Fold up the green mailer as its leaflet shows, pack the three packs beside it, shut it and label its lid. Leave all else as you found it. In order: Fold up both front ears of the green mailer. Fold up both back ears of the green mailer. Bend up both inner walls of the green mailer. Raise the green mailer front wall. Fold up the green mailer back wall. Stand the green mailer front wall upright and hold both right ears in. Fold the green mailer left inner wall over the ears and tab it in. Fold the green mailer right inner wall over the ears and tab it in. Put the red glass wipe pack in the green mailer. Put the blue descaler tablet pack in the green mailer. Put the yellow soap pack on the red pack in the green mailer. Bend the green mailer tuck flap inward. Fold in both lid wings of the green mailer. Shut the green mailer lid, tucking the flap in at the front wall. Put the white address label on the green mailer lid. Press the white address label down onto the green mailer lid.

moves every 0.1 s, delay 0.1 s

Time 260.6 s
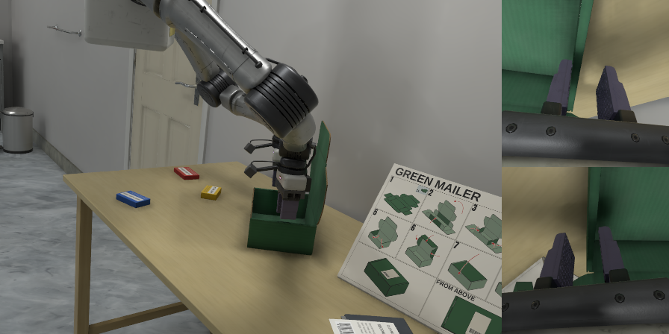C516 R536608540501600500476500597030e518528467 L533610610500600500507500600030e478552670

R498484482500475501500 L464500537500507500540
R499486481500475500500 L465503537500509501540
R498486481500475500500 L465504537501512501540
R498486482500475500500e501480485 L465505537500514500533e475477535
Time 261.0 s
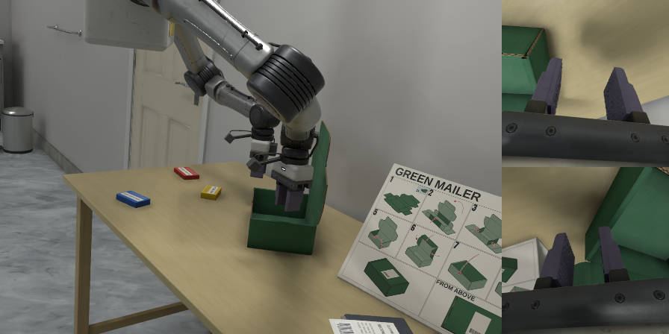C516 R535601531500600501441500581030e518520459 L517611626500600500522500598058e465545686

R498487482499475500500e501479486 L466506538500514500500
R499487482499475500500 L466505538500514500500
R498487481500475500500 L466505537500514500500
R498487481500475500500 L465506537500514501500
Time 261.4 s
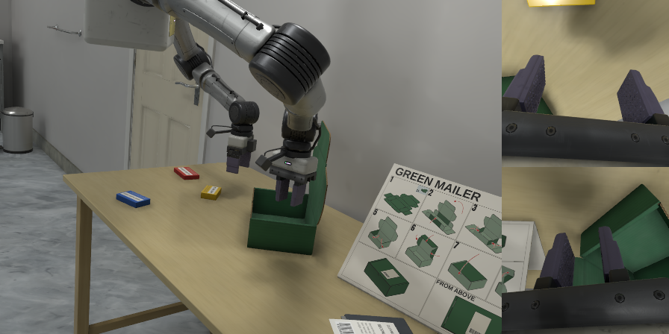C516 R535595524500600500417500556030e518514454 L503613641501600500540500592082e456537697

R499486481500475500500 L465506537500514501500
R499486482500475501500 L466505537500515500500
R498487482500476501500 L466505536500515500500
R498489485500481500500 L466505537500514500500
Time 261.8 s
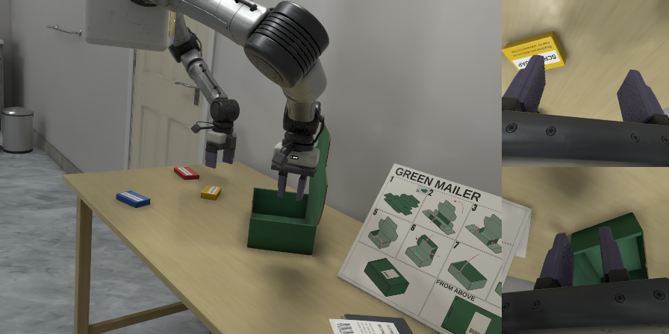C516 R534589515500600500401500517030e515504445 L486615658500600500562500579082e443521709

R499492490500486500500 L465506538500514500500
R500497495499493500500 L465505538500514500500
L466505537500514500500
R500500500500500500500 L466505537500514500500
